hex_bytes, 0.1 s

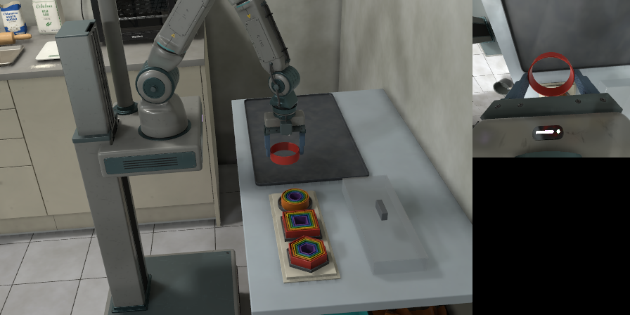R 92 847 1400, -1 100 0, 100 1 5, 87. Base. Camera 949, -3 52 85, 100 6 0

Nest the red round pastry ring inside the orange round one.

6CF819802800800800414800800800
